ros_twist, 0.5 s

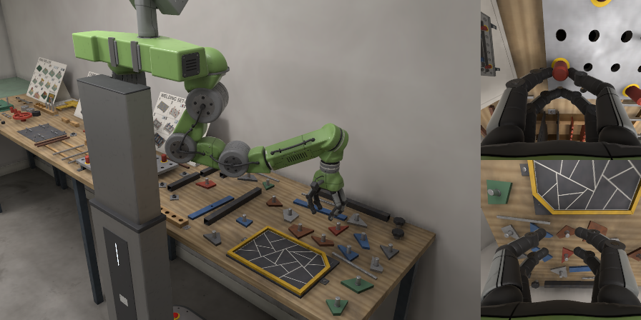R 276 -522 157, 0 0 -100, 0 100 0, 44, tips 18 -30 146, 18 30 147, -18 30 147, -18 -30 147. L 363 656 65, 0 0 -100, -100 3 0, 18, tips 19 16 147, 18 -18 147, -18 -5 143, -18 6 143. Base. Camera -801 -1086 873, 69 59 -41, 65 -76 0

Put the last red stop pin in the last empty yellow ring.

right_twist: {linear: {x: 0.000, y: 0.000, z: 0.000}, angular: {x: 0.00, y: 0.00, z: 0.00}}
right_gripper: {position: 0.044}
right_thumb: {thumb_x: 0.000, thumb_y: 0.000, thumb_z: 0.000}
right_index: {index_x: 0.000, index_y: 0.000, index_z: 0.000}
right_middle: {middle_x: 0.000, middle_y: 0.000, middle_z: 0.000}
right_ring: {ring_x: 0.000, ring_y: 0.000, ring_z: 0.000}
left_twist: {linear: {x: -0.001, y: -0.001, z: -0.003}, angular: {x: 0.00, y: 0.00, z: 0.00}}
left_gripper: {position: 0.003}
left_thumb: {thumb_x: 0.000, thumb_y: 0.015, thumb_z: 0.006}
left_index: {index_x: 0.000, index_y: -0.019, index_z: 0.009}
left_middle: {middle_x: 0.000, middle_y: -0.008, middle_z: 0.004}
left_ring: {ring_x: 0.000, ring_y: 0.008, ring_z: 0.004}
cmd_vel: {linear: {x: 0.000, y: 0.000}, angular: {z: 0.000}}
